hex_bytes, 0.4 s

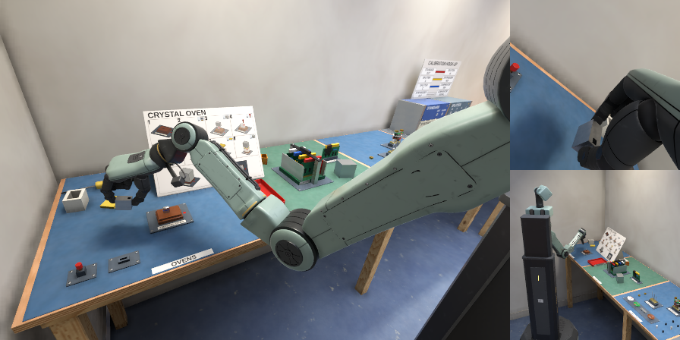R -334 384 528, -35 92 16, -92 -30 -26, 20, tips 19 28 149, 20 80 150, 8 54 76, -14 52 68. Base. Camera 483, 3 46 89, 100 -6 0

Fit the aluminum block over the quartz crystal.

70748D6EF7B8889624F3C7FE80F7FF7FF7F1800800800800800800800800800800
